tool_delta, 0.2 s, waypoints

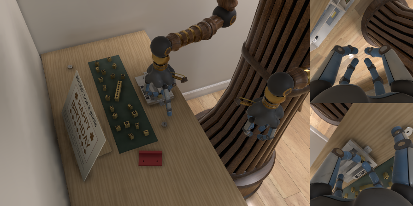R 26 988 846, 0 100 0, -93 0 -36, 11, tips 0 -15 163, 118 0 177, 0 16 164, -115 0 177. L 420 970 635, 0 100 0, -42 0 91, 34, tips 0 27 179, 27 0 179, 0 -27 178, -27 0 179. Base. Camera 1844, 0 78 63, 100 0 0

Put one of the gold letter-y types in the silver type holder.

R500500502500500500489t500512490i500500500m500481485r500500500 L500500500500500500501t500500500i500500500m500499500r500500499 B500500500
